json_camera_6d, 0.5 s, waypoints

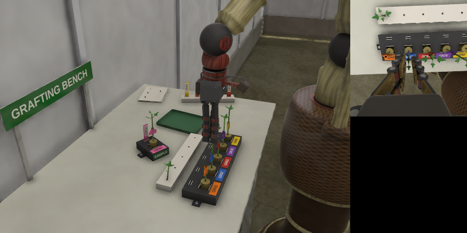R 105 52 960, 1 88 48, 37 -45 81, 13. Base. Camera 669, -1 -88 -48
{"arm": {"position": [0.105, 0.052, 0.960], "rotation": [-0.929, -0.166, 0.330, 0.369, -0.447, 0.815], "gripper": 0.013}, "base": [0.000, 0.000, 0.000]}

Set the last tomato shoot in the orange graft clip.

{"arm": {"position": [0.062, 0.034, 0.952], "rotation": [-0.951, -0.136, 0.278, 0.309, -0.456, 0.835], "gripper": 0.013}, "base": [0.000, 0.000, 0.000]}
